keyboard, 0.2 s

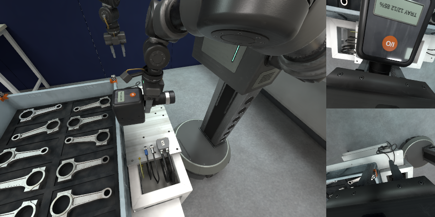R -262 400 794, 0 100 0, 96 0 26, 47. L -60 387 365, -20 98 -6, -19 2 98, 47. Base. Camera 632, 1 75 67, 100 -1 0

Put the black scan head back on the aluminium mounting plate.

L> d2 f35 w7 i1 q2 l2 x10
